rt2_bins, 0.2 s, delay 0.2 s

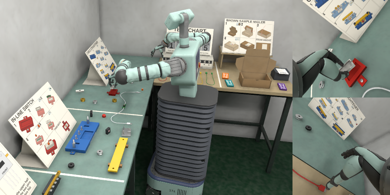R 311 -461 134, 0 0 -100, 100 0 0, 81, tips 13 -10 103, 18 89 104, 3 90 105. L 519 62 64, 0 0 -100, -100 3 0, 10, tips 13 -24 104, 13 -55 105, 5 -37 53. Base. Camera -181 1831 970, 22 -86 -47, -97 -26 3

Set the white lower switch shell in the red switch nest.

0 128 128 128 128 128 128 0 128 128 128 128 128 128 128 128 128 128 128 118 129 128 134 255 128 128 128 128 128 128 128 128 128 128 128 128
